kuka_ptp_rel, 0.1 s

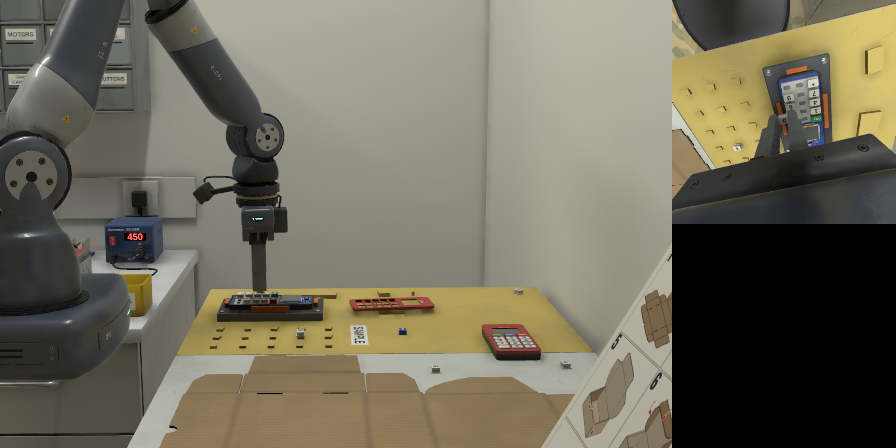R joints -33 34 110 -1 36 29, 356 192 59, 1 0 -100, -9 100 0, 13. Torso joints 517. Base. Camera 467 -1240 393, 1 99 -17, 100 -1 -1

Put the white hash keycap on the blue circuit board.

PTP_REL {A1 -1.30, A2 0.02, A3 1.18, A4 0.00, A5 -1.13, A6 2.47}
GRIP(9.6)
